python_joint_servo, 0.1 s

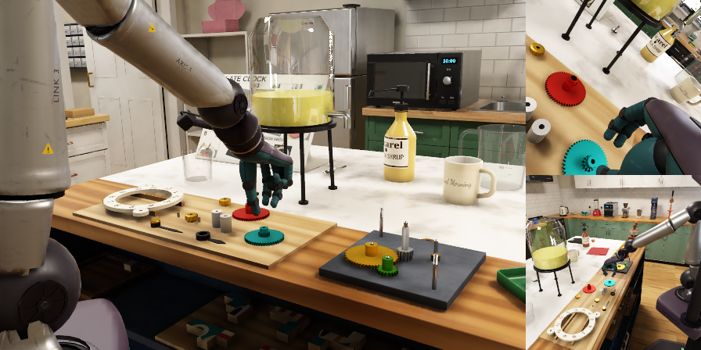R joints -30 8 10 115 1 16 -3, 407 319 77, 5 5 -100, 74 67 7, 29, tips 15 25 124, 24 69 125, 6 69 125, -10 40 66, -22 39 60. Torso joints 613. Base. Camera 187 -543 359, 24 94 -25, 97 -26 -3
arm.servo_j([-0.532, 0.142, 0.179, 2.002, 0.013, 0.285, -0.050])
arm.gripper.move(0.029)
arm.move_thumb(0.015, 0.025, 0.124)
arm.move_index(0.024, 0.069, 0.125)
arm.move_middle(0.006, 0.069, 0.125)
arm.move_ring(-0.010, 0.040, 0.066)
arm.move_little(-0.022, 0.039, 0.060)
torso.move(0.613)
base.move(0.000, 0.000, 0.000)

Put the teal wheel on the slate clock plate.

arm.servo_j([-0.545, 0.181, 0.169, 2.029, -0.006, 0.219, -0.033])
arm.gripper.move(0.030)
arm.move_ring(-0.010, 0.040, 0.065)
arm.move_little(-0.022, 0.039, 0.059)
